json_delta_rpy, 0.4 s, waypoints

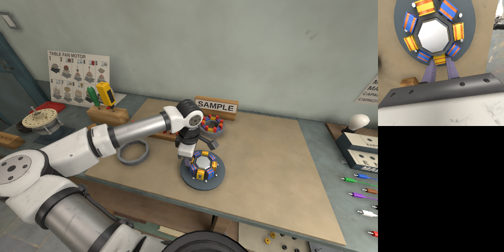R 588 106 60, 1 1 -100, -100 0 -1, 24. Base. Head 14 43. Camera 250 20 553, 72 18 -68, 24 -97 0

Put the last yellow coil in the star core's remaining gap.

{"arm": {"position": {"x": -0.5, "y": -3.3, "z": -2.0}, "rotation": {"roll": -0.3, "pitch": 0.2, "yaw": 0.0}, "grip": 0.14}, "base": {"forward": 0.1, "left": -0.3, "turn_left": 0.0}, "head": {"pan": -0.1, "tilt": 0.0}}
